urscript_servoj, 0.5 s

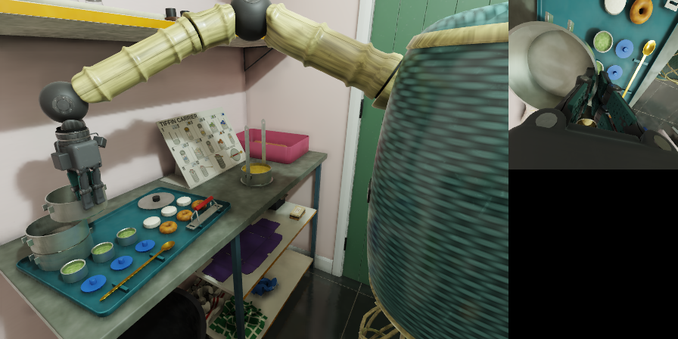R joints 118 0 51 76 -49 -65 -32, 816 161 173, 1 0 -100, -100 2 -1, 7. Torso joints 609. Base. Camera 192 504 471, 42 -83 -37, -90 -44 -3
servoj([2.0666, -0.0007, 0.8882, 1.3188, -0.8628, -1.1270, -0.5666])
rq_move(239)
set_torso([0.609])
set_base([0.000, 0.000, 0.0000])

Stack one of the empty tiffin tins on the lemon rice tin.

servoj([2.2010, 0.1899, 0.8202, 1.6416, -0.9229, -1.0205, -0.4982])
rq_move(255)
set_base([0.000, 0.000, 0.0003])
